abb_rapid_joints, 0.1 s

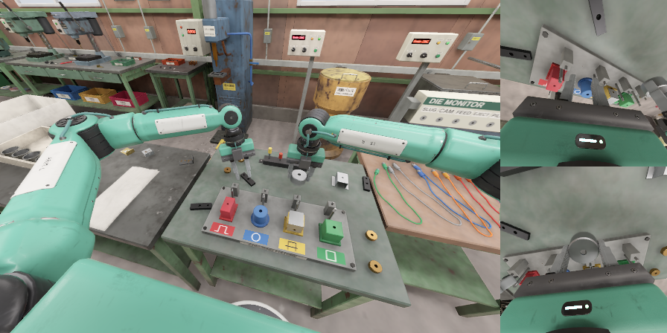R joints 96 24 -97 96 -85 85 -109, 585 -53 116, 0 1 -100, 0 -100 -1, 55. L joints 90 43 -90 103 109 -84 81, 534 143 127, -23 -25 -94, 38 -91 15, 31. Torso joints 585. Base. Camera 137 20 560, 70 17 -69, 24 -97 0
T_ROB_R: MoveAbsJ [95.5,24.3,-96.9,95.7,-85.4,84.5,-108.9], vmax, fine, tool0;
T_ROB_R: g_MoveTo 55.4;
T_ROB_L: MoveAbsJ [89.7,42.8,-89.5,103.4,108.7,-84.2,80.6], vmax, fine, tool0;
T_ROB_L: g_MoveTo 31.4;
Set_torso [584.8];
Set_base [0.0,0.0,0.0];

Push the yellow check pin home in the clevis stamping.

T_ROB_R: MoveAbsJ [96.5,22.2,-95.7,100.9,-84.5,85.3,-101.6], vmax, fine, tool0;
T_ROB_R: g_MoveTo 45.7;
T_ROB_L: MoveAbsJ [87.8,40.7,-87.9,95.9,112.7,-83.6,81.5], vmax, fine, tool0;
Set_base [0.1,0.1,0.0];
